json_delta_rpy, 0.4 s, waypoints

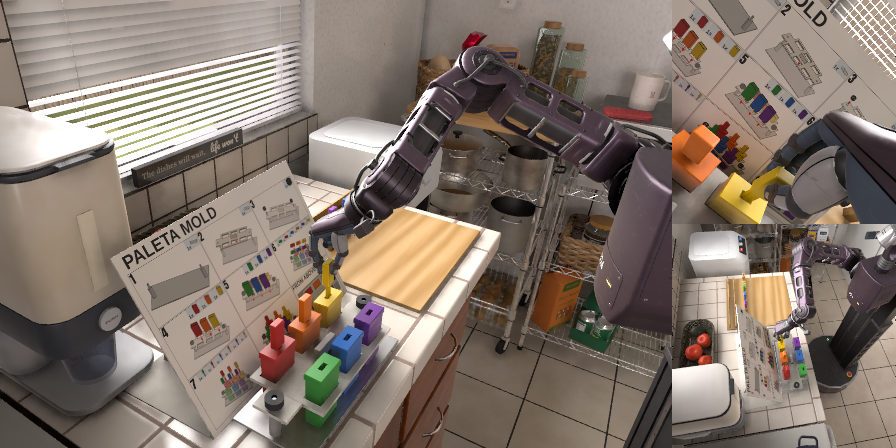R 546 34 167, 1 0 -100, 97 -23 1, 7, tips 12 28 104, 20 47 105, 5 49 105, -8 34 48, -18 34 43. Base. Camera 353 724 643, 22 -85 -48, -96 -27 3

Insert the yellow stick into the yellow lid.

{"arm": {"position": {"x": -0.1, "y": 0.4, "z": -25.4}, "grip": 0.00, "thumb": {"thumb_x": 2.1, "thumb_y": 14.2, "thumb_z": -4.8}, "index": {"index_x": -1.4, "index_y": -8.0, "index_z": -2.8}, "middle": {"middle_x": -0.4, "middle_y": -6.2, "middle_z": -2.8}, "ring": {"ring_x": -0.3, "ring_y": -0.3, "ring_z": 0.5}, "little": {"little_x": 0.3, "little_y": 0.0, "little_z": 0.0}}, "base": {"forward": 0.1, "left": 0.1, "turn_left": 0.0}}
